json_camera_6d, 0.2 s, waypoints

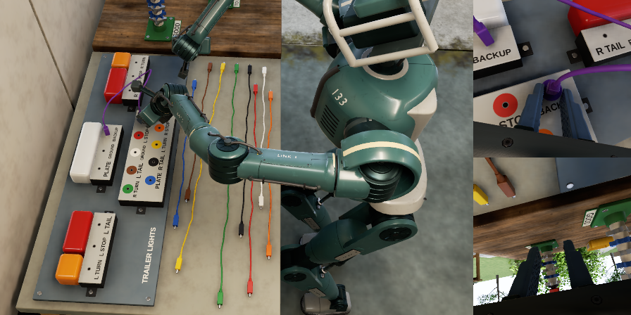R -130 -363 1587, 4 -30 95, -100 -6 2, 30. L -268 -120 1471, -52 18 84, 54 -69 48, 22. Base. Camera 1214, 0 -57 -83
{"right": {"position": [-0.130, -0.363, 1.587], "rotation": [-0.048, 0.952, 0.304, -0.998, -0.056, 0.020], "gripper": 0.030}, "left": {"position": [-0.268, -0.120, 1.471], "rotation": [-0.663, -0.703, -0.257, 0.541, -0.687, 0.484], "gripper": 0.022}, "base": [0.000, 0.000, 0.000]}

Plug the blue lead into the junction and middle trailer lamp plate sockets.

{"right": {"position": [-0.130, -0.364, 1.587], "rotation": [-0.048, 0.953, 0.299, -0.998, -0.057, 0.021], "gripper": 0.030}, "left": {"position": [-0.248, -0.126, 1.427], "rotation": [-0.667, -0.730, -0.150, 0.583, -0.636, 0.506], "gripper": 0.030}, "base": [0.000, 0.000, 0.000]}
